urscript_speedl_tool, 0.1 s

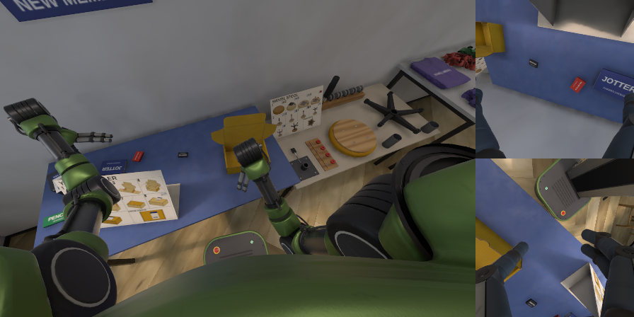R 36 688 277, -9 96 -28, -33 -29 -90, 75, tips 0 -47 146, 12 45 147, -12 45 147. L -600 624 392, 49 87 10, -85 50 -18, 126, tips 0 101 128, 12 -102 129, -12 -101 130. Base. Camera 903, 0 87 49, 100 0 0

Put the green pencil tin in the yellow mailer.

speedl(in_tool([0.003, -0.003, 0.000, 0.00, 0.00, 0.00]), a=5) # right
rq_move(102) # right
set_thumb([0.000, 0.000, 0.000]) # right
set_index([0.000, 0.000, 0.000]) # right
set_middle([0.000, 0.000, 0.000]) # right
speedl(in_tool([-0.001, -0.004, 0.001, 0.00, 0.00, 0.00]), a=5) # left
rq_move(0) # left
set_thumb([0.000, 0.000, 0.000]) # left
set_index([0.000, 0.000, 0.000]) # left
set_middle([0.000, 0.000, 0.000]) # left
set_base([-0.059, 0.280, -0.04])
